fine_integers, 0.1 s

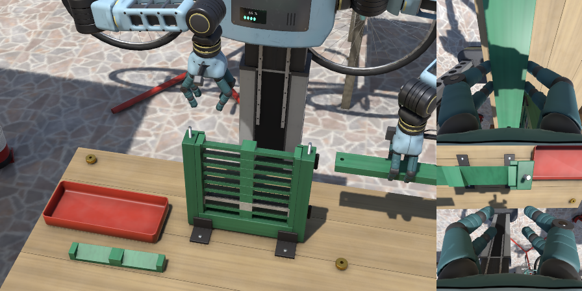R 383 -99 1132, -1 -1 -100, -1 -100 1, 43, tips 19 -29 131, 19 29 132, -19 29 131, -19 -29 131. L 348 359 958, -1 0 -100, 100 0 -1, 43, tips 19 29 130, 19 -30 131, -19 -30 131, -19 29 131. Base. Camera 1393 150 1987, -70 -16 -69, -21 98 -2
38255,-9878,113214,31345,-88,-169,4256,1886,-2931,13090,1857,2945,13153,-1857,2880,13098,-1857,-2877,13085,34784,35877,95848,-22242,-22141,65,4250,1892,2890,13046,1857,-2981,13105,-1857,-2968,13088,-1857,2909,13074,0,0,0

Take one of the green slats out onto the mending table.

40256,-2549,112121,31424,-99,-44,4270,1886,-2916,13088,1857,2936,13159,-1857,2889,13092,-1857,-2884,13079,34595,35867,87152,-22279,-22141,-28,2785,1885,693,12387,1857,360,11869,-1857,336,11898,-1857,-292,11890,-5,5,1
